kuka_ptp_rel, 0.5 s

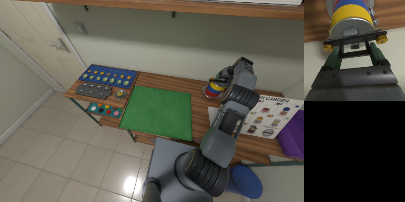R joints 20 62 40 12 55 152, 733 -207 193, 41 3 -91, -6 100 1, 75. Torso joints 547. Base. Head 14 55. Camera 12 183 744, 55 14 -82, 25 -97 0

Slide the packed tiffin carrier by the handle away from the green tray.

PTP_REL {A1 0.21, A2 2.47, A3 -3.49, A4 -0.05, A5 1.06, A6 0.02}
GRIP(65.5)
